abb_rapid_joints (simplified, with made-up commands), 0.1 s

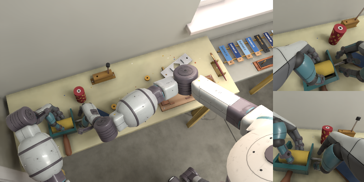R joints 84 9 -85 98 17 -92 127, 698 221 37, 25 38 -89, 83 -55 0, 16, tips 21 33 153, 23 84 155, 9 54 91. L joints 64 35 -22 76 66 -98 5, 748 304 41, -54 -24 -81, -82 37 44, 55, tips 20 -19 153, 29 -94 154, 6 -96 154. Torso joints 485. Base. Camera 312 326 1237, 24 -32 -91, -66 -74 8
T_ROB_R: MoveAbsJ [83.5,9.4,-85.1,98.3,17.0,-91.9,127.2], v10, fine, tool0;
T_ROB_R: g_MoveTo 15.9;
T_ROB_R: Set_thumb [21.0,32.7,153.1];
T_ROB_R: Set_index [22.7,83.9,154.6];
T_ROB_R: Set_middle [8.6,54.1,91.4];
T_ROB_L: MoveAbsJ [63.7,34.5,-22.4,76.3,65.8,-97.6,5.0], v10, fine, tool0;
T_ROB_L: g_MoveTo 55.2;
T_ROB_L: Set_thumb [20.4,-19.1,153.0];
T_ROB_L: Set_index [29.3,-93.8,154.4];
T_ROB_L: Set_middle [5.5,-95.6,154.2];
Set_torso [484.6];
Set_base [0.0,0.0,0.0];

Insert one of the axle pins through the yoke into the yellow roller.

T_ROB_R: MoveAbsJ [83.2,11.5,-85.2,100.9,16.9,-92.3,127.5], v150, fine, tool0;
T_ROB_R: g_MoveTo 16.4;
T_ROB_R: Set_thumb [21.1,32.8,153.4];
T_ROB_R: Set_index [22.3,83.7,154.5];
T_ROB_R: Set_middle [8.7,54.3,92.8];
T_ROB_L: MoveAbsJ [65.4,34.3,-22.4,76.2,66.0,-99.1,5.8], v100, fine, tool0;
T_ROB_L: g_MoveTo 55.5;
T_ROB_L: Set_thumb [20.4,-19.5,153.0];
T_ROB_L: Set_index [29.3,-94.8,154.4];
T_ROB_L: Set_middle [5.5,-96.1,154.4];
Set_base [0.0,0.1,0.0];
